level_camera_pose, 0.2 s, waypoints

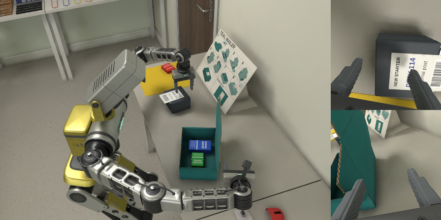R 212 1008 774, 8 37 92, 100 0 -9, 66. L 35 1076 1341, 0 100 0, -97 0 -24, 72. Base. Camera 1187, -4 67 74, 100 6 0
R553752444508537592600500491066 L509769585500600500403500476072 B500500500

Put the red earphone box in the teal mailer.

L506770598500600500404500471072 B501500500
